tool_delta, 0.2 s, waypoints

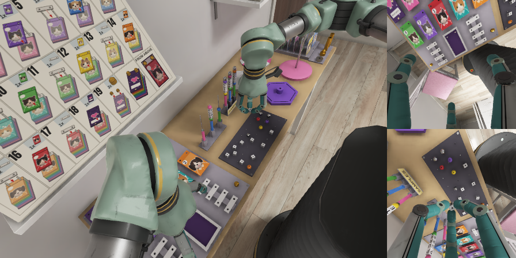R 121 555 501, 0 100 0, -12 0 -99, 11, tips 0 -13 147, 12 6 147, -12 7 147. L -91 442 110, 0 100 0, 60 0 80, 142, tips 0 82 147, 71 -41 147, -71 -41 147. Camera 699, -11 79 61, 99 14 0

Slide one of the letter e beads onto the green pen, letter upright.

R449485455500500500489t500504498i495498497m505497497 L500500500
